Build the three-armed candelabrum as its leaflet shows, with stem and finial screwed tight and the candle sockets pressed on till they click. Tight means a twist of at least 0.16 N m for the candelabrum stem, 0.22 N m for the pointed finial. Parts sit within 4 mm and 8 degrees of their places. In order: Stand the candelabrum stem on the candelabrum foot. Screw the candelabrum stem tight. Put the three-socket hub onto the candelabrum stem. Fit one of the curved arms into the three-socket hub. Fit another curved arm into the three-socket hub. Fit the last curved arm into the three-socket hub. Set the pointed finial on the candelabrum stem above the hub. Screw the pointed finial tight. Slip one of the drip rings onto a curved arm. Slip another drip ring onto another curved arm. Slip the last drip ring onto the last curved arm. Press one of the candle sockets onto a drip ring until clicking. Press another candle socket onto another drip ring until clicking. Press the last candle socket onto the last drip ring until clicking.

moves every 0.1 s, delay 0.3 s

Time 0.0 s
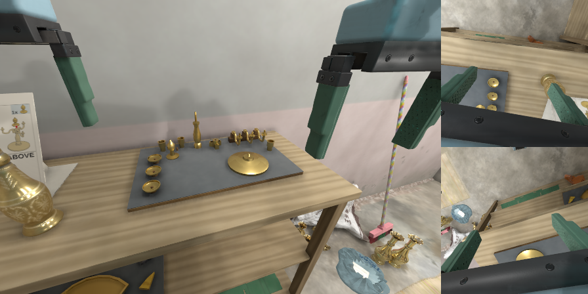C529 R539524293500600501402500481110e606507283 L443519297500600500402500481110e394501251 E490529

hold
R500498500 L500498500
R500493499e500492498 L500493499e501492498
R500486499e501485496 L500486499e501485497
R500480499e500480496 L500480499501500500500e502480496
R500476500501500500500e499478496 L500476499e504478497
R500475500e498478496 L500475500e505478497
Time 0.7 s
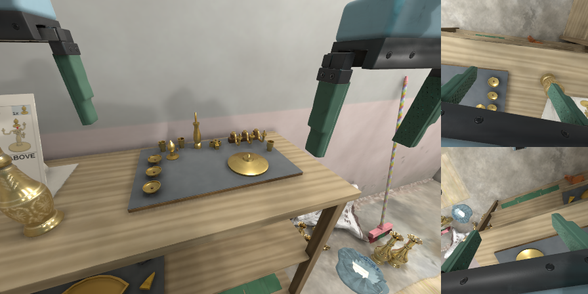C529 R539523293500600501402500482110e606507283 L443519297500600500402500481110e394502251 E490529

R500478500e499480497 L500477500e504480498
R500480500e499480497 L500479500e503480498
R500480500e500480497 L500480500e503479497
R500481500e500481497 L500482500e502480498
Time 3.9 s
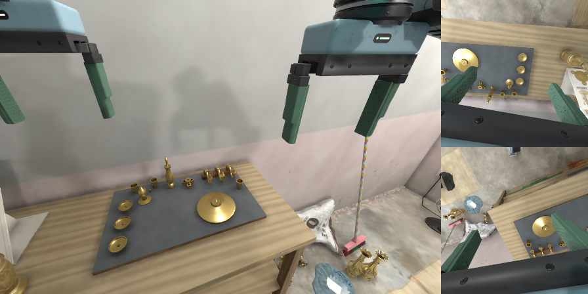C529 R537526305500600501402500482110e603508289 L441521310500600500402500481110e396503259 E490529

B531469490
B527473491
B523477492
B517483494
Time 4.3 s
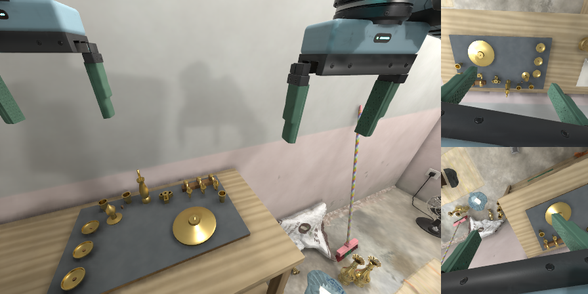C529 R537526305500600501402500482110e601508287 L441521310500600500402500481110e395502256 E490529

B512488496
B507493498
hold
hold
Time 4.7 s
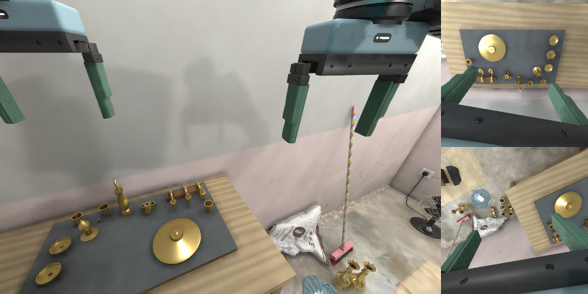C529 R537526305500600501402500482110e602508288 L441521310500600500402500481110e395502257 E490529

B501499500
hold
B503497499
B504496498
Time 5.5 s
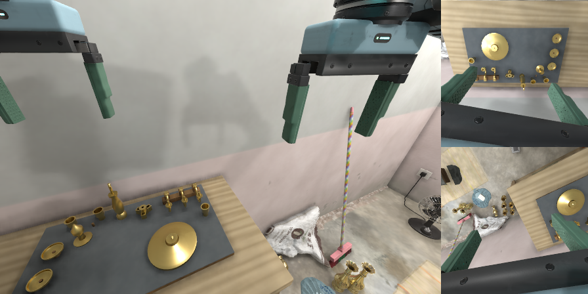C529 R537526305500600501402500482110e603508288 L441521310500600500402500481110e396502258 E490529

B506494498
B506494498
B507493498
B507493498
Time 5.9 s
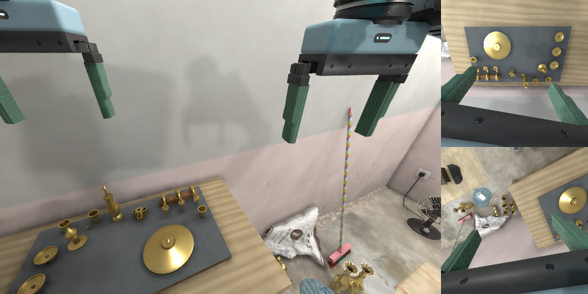C529 R537526305500600501402500482110e603508289 L441521310500600500402500481110e396502258 E490529

B507493498
B507493497
B508493497
B508493497
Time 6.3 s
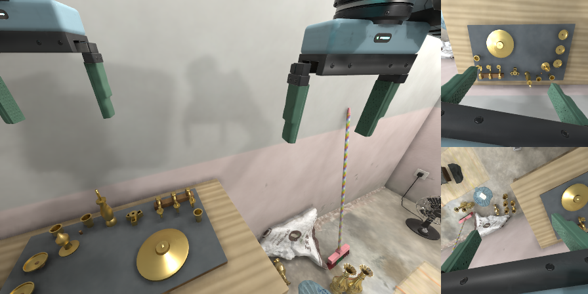C529 R537526305500600501402500482110e602508288 L441521310500600500402500481110e396502258 E490529

B508492498
B508492498
B507493498
B507493497
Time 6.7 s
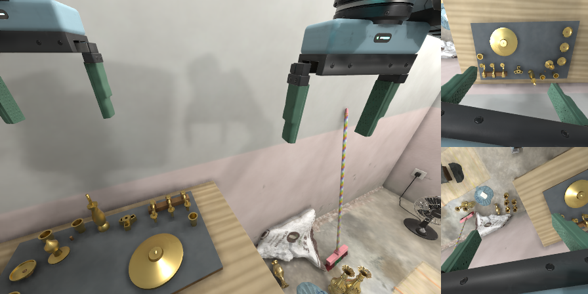C529 R537526305500600501402500482110e602508288 L441521310500600500402500481110e396502258 E490529

B507493497
B507493498
B507493498
B506494498
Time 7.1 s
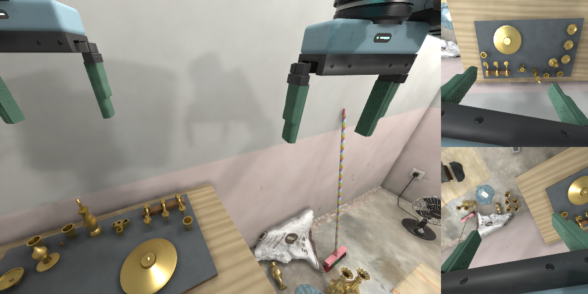C529 R537526305500600501402500482110e602508288 L441521310500600500402500481110e396503258 E490529

B506494498
B505495498
B505495498
B504496499
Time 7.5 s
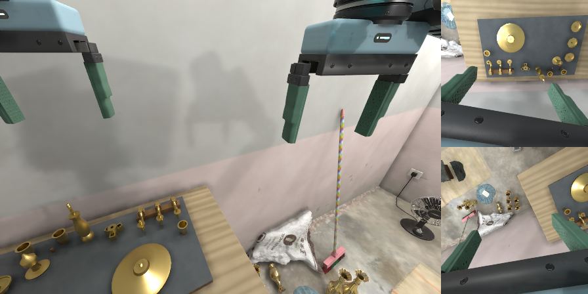C529 R537526305500600501402500482110e602508288 L441521310500600500402500481110e396502258 E490529

B504496499
B503497499
B503498499
B502498499
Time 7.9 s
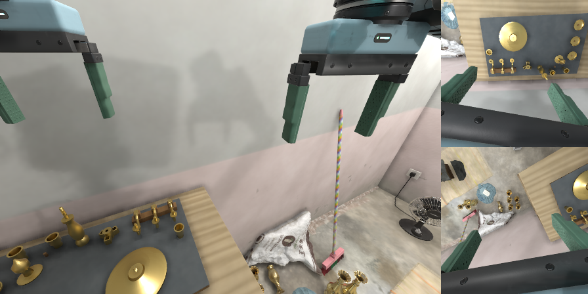C529 R537526305500600501402500482110e603508289 L441521310500600500402500481110e396502258 E490529

hold
hold
hold
hold
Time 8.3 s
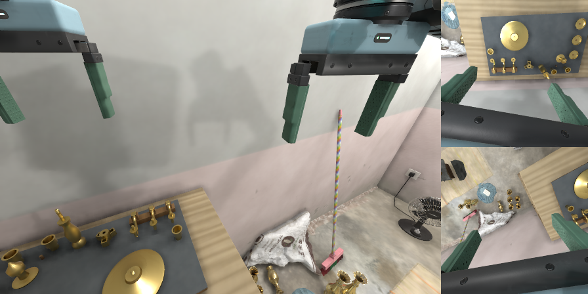C529 R537526305500600501402500482110e603508289 L441521310500600500402500481110e396502258 E490529

hold
hold
hold
hold
hold
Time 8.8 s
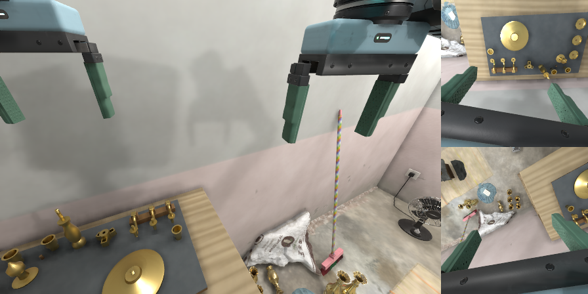C529 R537526305500600501402500482110e603508289 L441521310500600500402500481110e396502258 E490529

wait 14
E501500
E514508
E542524
E575543
E601558
E611563
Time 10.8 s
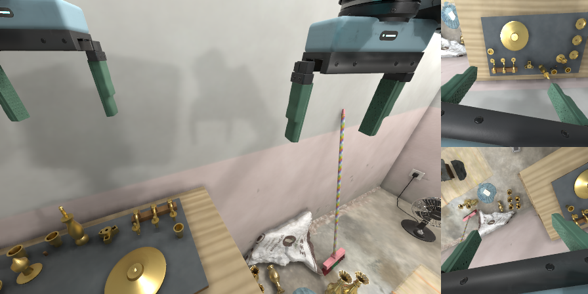C530 R539525304500600501401500484110e604508286 L443521311500600500401500484110e397502262 E491530

E601557
E571541
hold
hold
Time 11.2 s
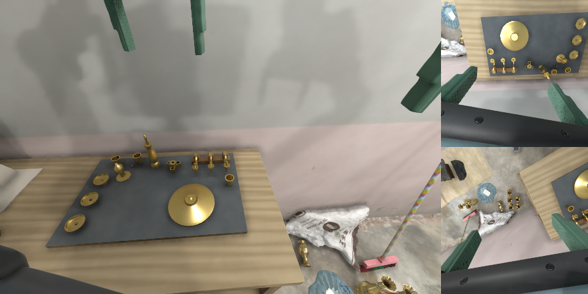C543 R566521284500600501403500525110e619503241 L481516329500600500403500525110e419497301 E515544

hold
hold
hold
hold
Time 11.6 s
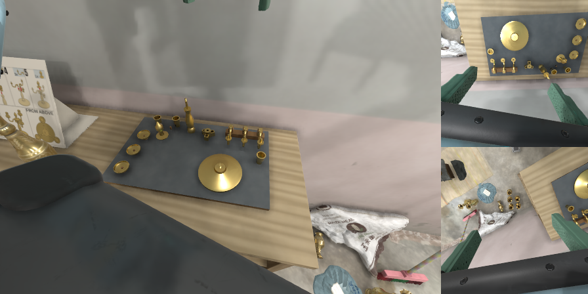C550 R575518272500600501410500543110e618501220 L499514331500600500409500542110e433495316 E526550

R500501501500500500460 L500501501500499500460
R500505504500500500460 L497506504500495500460
R500511510500500500460 L494513508500489500460
R499521519500499500460 L488523516500476500500
R498530527500497500466 L484533522500464500500
R498536532500494500500 L481539526500457500500e475514505
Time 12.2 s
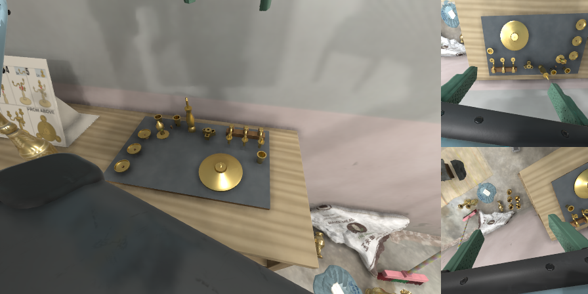C550 R575519272500600501410500543093e618501220 L499515332500600500408500539110e433496317 E526550

R498538534500491500500e497509518 L480541528500453500460e476513503
R498538533500487500500e495506516 L479540528500452499468e478514504
R498539533501485500500e495511520 L479541528500451500500e480516504
R498539534501485500500e495516523 L479540528500451500500e483515503
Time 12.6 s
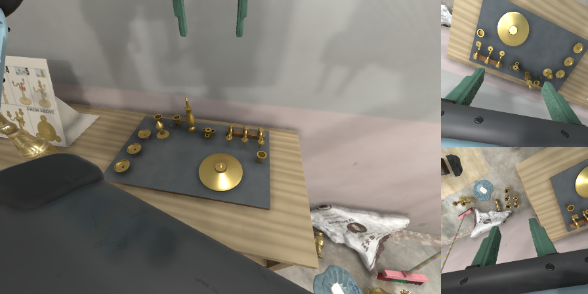C550 R574531283500600501408500538045e619507227 L493528341500600500400500492082e425501319 E526550

R498540533500485500500e494519524 L480540529500452500500e485515503
R497540532500485500500e493520524 L479539530500452500500e487515503
R496540532501484500500e491520524 L479539531501452500500e490514503
R496541531500484500500e490521523 L479539531501452500500e493515504
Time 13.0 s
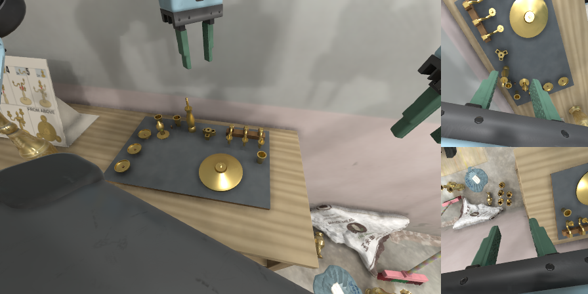C550 R573548298500600500402500519045e616512236 L484546353500600500432500427050e416507321 E526550

R495541529500485500500e489522523 L480538530500453500500e495515504
R494542527501486500500e489526522 L483537527500461500500e498515505
R492544523501488500500 L487535521501471500500e499514505
R492543514500492500500 L493525512501484500500e501509504
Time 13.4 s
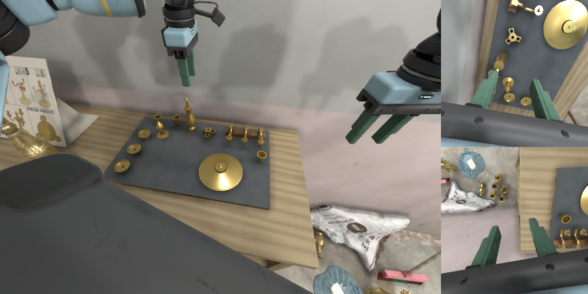C550 R572566312500600500400500495045e612520247 L474563366500600500498500400050e412514322 E526550

R492540506500496500500 L497515505
R494529501 L500506501500499500500
R496517498 L501501500
R498507498
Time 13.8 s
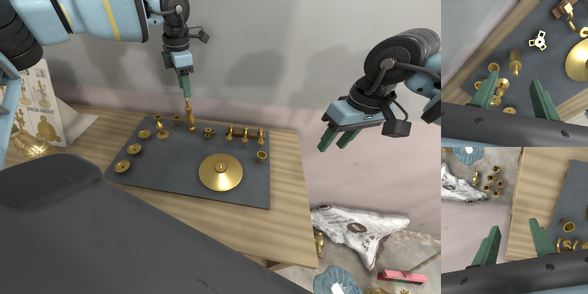C550 R568587321500600499403500477045e607533255 L468578375500600500542500409050e411520324 E526550

hold
R500500500
hold
L500501500
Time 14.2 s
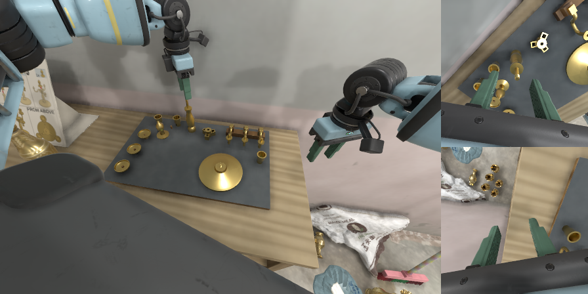C550 R566593321500600500403500477045e607536256 L468579375500600500542500409050e411520324 E526550

L500505499
L500511498
L500519497
L500525497
L500529498
L500530499
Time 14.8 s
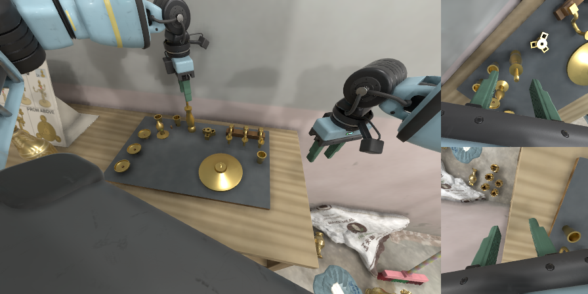C550 R566593321500600500403500477045e607536256 L469581375500600500542500409050e411521324 E526550

L499528500
L499525500
L500517500
L500509500
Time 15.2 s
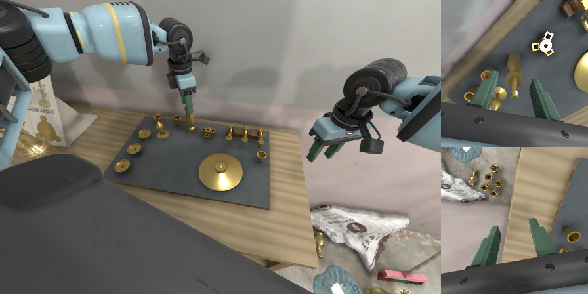C550 R567593321500600500403500477045e607536256 L469593374500600500542500409050e411526325 E526550

hold
L500501500
L500500500500500500465
hold
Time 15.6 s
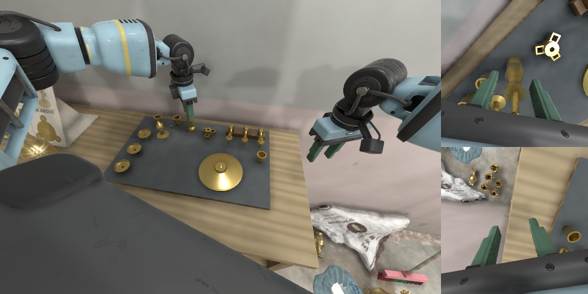C550 R567593321500600500403500477045e607536256 L468601374500600500542500409050e411529326 E526550

hold
hold
hold
hold
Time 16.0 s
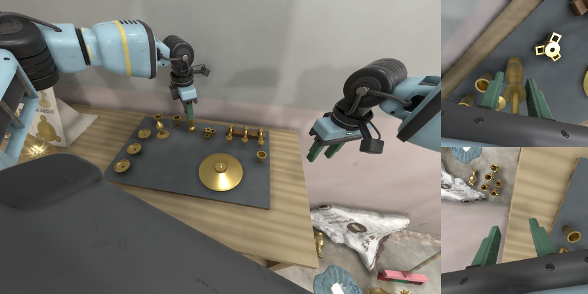C550 R567593321500600500403500477045e607536256 L468601374500600500542500409027e411529326 E526550

L500497500
L500493500e500494499
L501485500500499500500e500491499
L502478498500496500500e499490497
L505468493500485500500e499485496
L509464486500473500500e498480494
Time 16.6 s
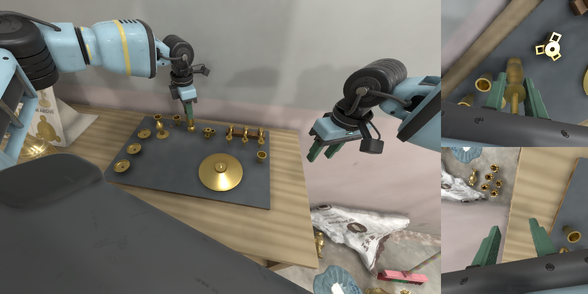C550 R567593321500600500403500477045e607536255 L468601374500600500542500409027e411529326 E526550

L515464478501463500500
L518468470500458500500
L520473466500455500500
L522478464500455500500e506479494
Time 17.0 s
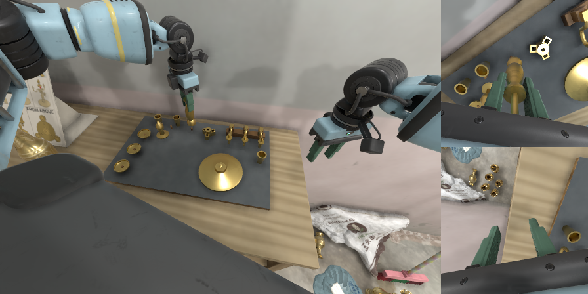C550 R566593321500600500403500477045e607535255 L470589371500600500561500421027e410522324 E526550

L523484462499456500500e509478494
L524489460499455500500
L524493460500455500500
L523500461500455500500
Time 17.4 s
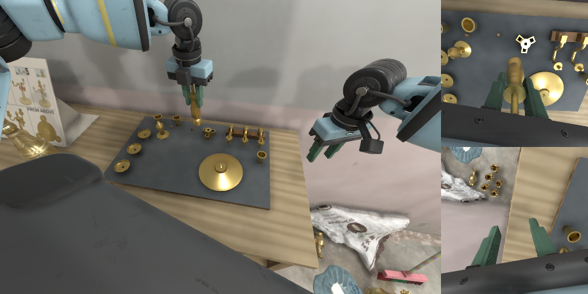C550 R567593321500600500403500477045e607536256 L479577357500600500597500474027e411514322 E526550

L522505461500455500500
L521512463499456500500e522485497
L519520466499457500500e525486497
L514522475500464500500e522494500
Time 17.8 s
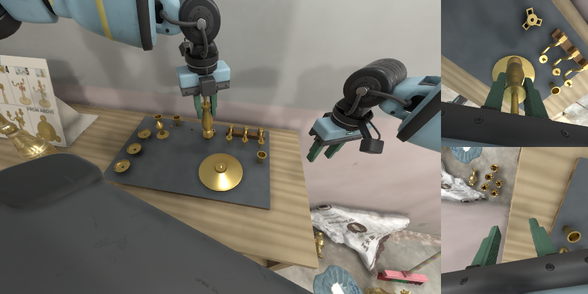C550 R567593321500600500403500477045e607536256 L491576338500600500588500548027e419505320 E526550

L507517486500478500500e512502503
L503509495499490500500e504505504
L500504499
L500500500500499500500
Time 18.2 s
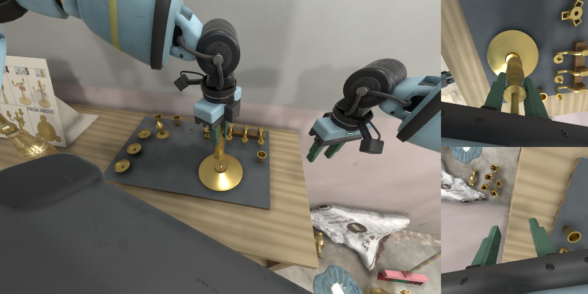C550 R566593321500600500403500477045e607535256 L498584326500600501549500587027e427502320 E526550

hold
hold
L500502501
L501506501e500510505
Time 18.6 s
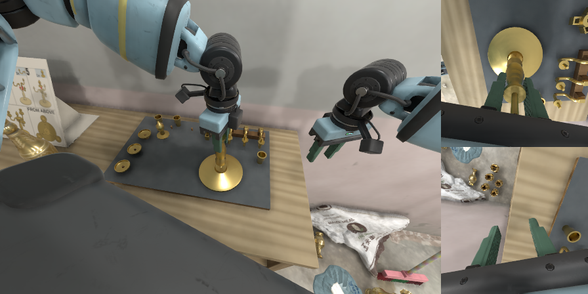C550 R567594321500600500403500477045e607536256 L499587325500600500543500590027e427503321 E526550

L501508501e499512506
L500509501e499510505
L500508500e500508504
L500507499e500506503
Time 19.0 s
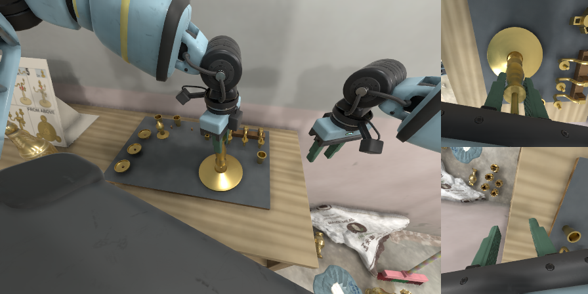C550 R567593321500600500403500477045e607536256 L499588325500600500543500590027e427505322 E526550

L500505500e501502501
L500503500
L501501500
hold
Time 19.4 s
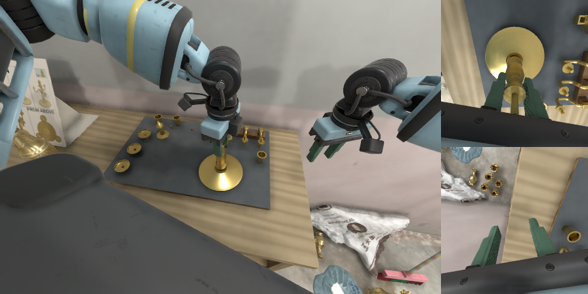C550 R567593321500600500403500477045e607536256 L499592325500600500543500590027e428509323 E526550

hold
L501501500500522500500
L501501500500545500500
L501501500500553499500e498511504
L501501501500554499500
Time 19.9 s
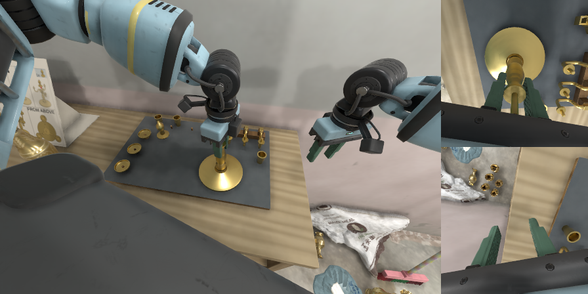C550 R567593321500600500403500477045e607536256 L499593325500600500547500588027e427509324 E526550

L501501501500554499500
L501501501500554499500e497509503
L501501501500555499500
L501501501500555499500e498507502
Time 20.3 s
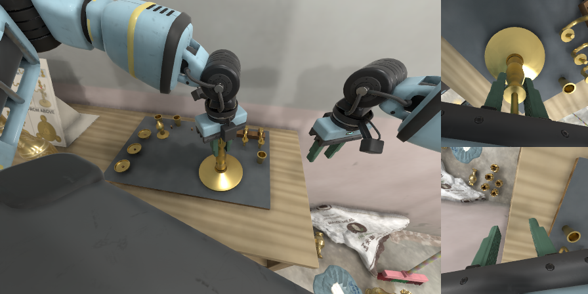C550 R567593321500600500403500477045e607536256 L498593325500600500595500530027e426514326 E526550

L501501501500554499500
L501501500500554499500
L501501500500553499500e499508502
L502501500500554499500
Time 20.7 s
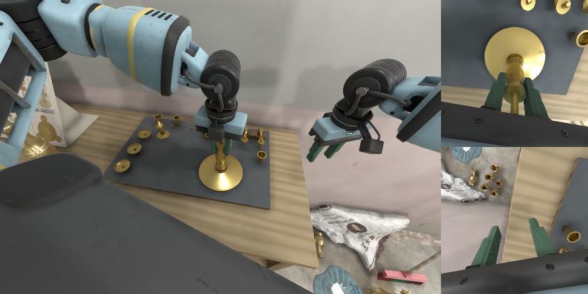C550 R567593321500600500403500477045e607536256 L498593325499600500588501452027e425517327 E526550

L502501500499555499500e498507502
L502501500499554499500
L502501500499554500500
L502501500499554500500e499507502
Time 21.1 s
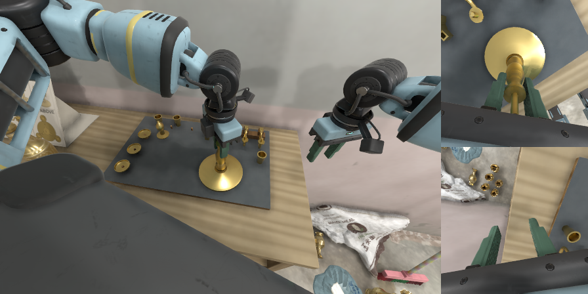C550 R567593321500600500403500477045e607535256 L498593325500600501527501404027e424520327 E526550

L502501500499554500500
L501501499499555500500e499504501
L501501499499554500500
L501501499500554500500
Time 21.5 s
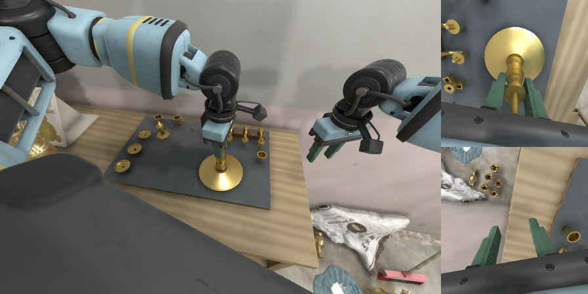C550 R567594321500600500403500477045e607536256 L498593326500600501450500414027e423523328 E526550

L501501499500554500500e500506502
L501501499500555500500
L501501499500555500500e500504501
L501501499500554500500
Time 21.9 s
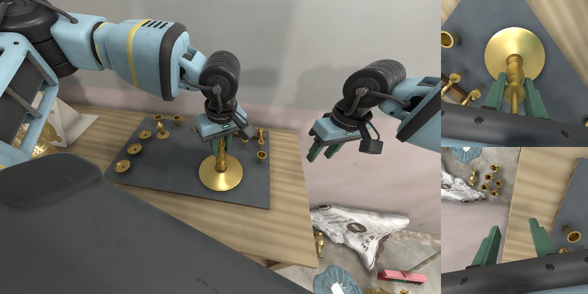C550 R567594321500600500403500477045e607536256 L498594326500600501406500466027e423525328 E526550

L501501499500554500500e500504501
L501501499500554500500
L501501499500554500500e501505501
L500501499500551500500
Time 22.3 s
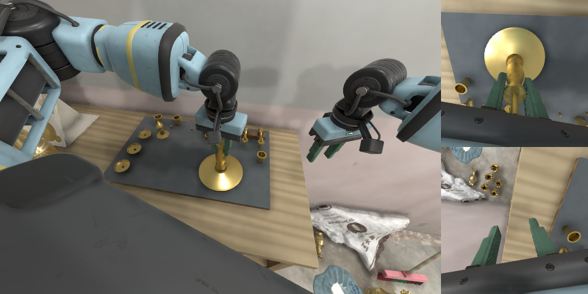C550 R567593321500600500403500477045e607536256 L498593325500600500410500545027e423526329 E526550

L500501500500539500500e501501500
L500502500500525500510
L500502500500512500508
hold
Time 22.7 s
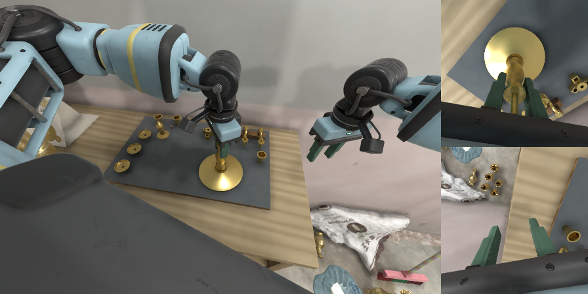C550 R567593321500600500403500477045e607536256 L499593325500600500469500595027e422529329 E526550

hold
L500500500500496500500
L500500499500477500500
L500500500500456500500
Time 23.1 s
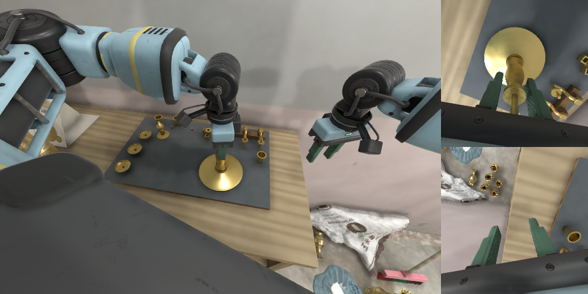C550 R567594322500600500403500477045e607536256 L499594326500600500492500600035e423529329 E526550

L500500500500447500500e501493499
L500500500500444500500
L500500500500445500500
L500499500500444500500e501494499
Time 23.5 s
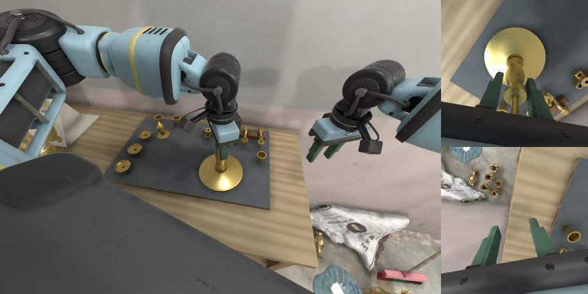C550 R567594322500600500403500477045e607536256 L499594325500600500460500591035e423529329 E526550

L500500500500445500500
L500500500500444500500
L500501500499444500500e501497500
L500500500499445500500
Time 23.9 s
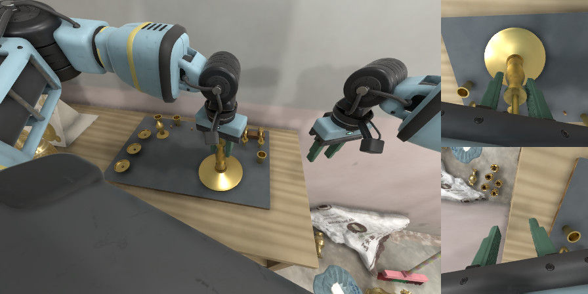C550 R567593321500600500403500477045e607536256 L499594325500600500402500521035e423525329 E526550

L500500500500445500500e501493498
L500500500500445500500
L500499500500445500500
L500500500500444500500e502492498
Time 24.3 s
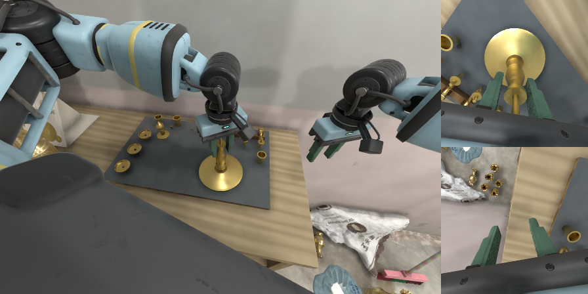C550 R567594322500600500403500477045e607536256 L499594325500600500413500451035e423525329 E526550

L500500500500444500500
L500500500500445501500
L500500500500445500500
L500500500500444500500e503493498
